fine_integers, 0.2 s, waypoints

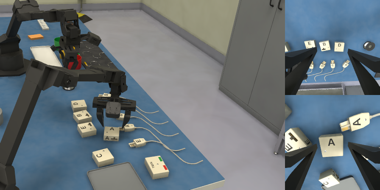R 431 -148 46, -1 -1 -100, 96 -29 -1, 66. L 287 3 202, -2 1 -100, -5 100 1, 66. Camera 172 -1126 751, 30 82 -49, 95 -29 10
43119,-14819,4563,25235,18702,-169,6600,28741,334,20196,716,-31182,-218,6600

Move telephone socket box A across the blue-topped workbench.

42991,-14769,3207,25237,18718,-198,6600,28733,355,20189,719,-31176,-234,6600
